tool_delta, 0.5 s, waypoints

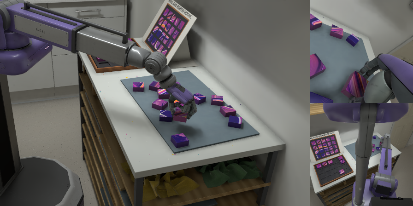R 144 754 1231, 0 100 0, 97 0 -25, 44, tips 15 14 122, 24 74 123, 6 74 123, -8 28 67, -17 30 58. Base. Camera 827, 3 50 87, 100 -5 0

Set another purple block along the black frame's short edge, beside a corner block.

R561457489500500509486t502526494i498486497m499487496r500500496l500501500 B500500500
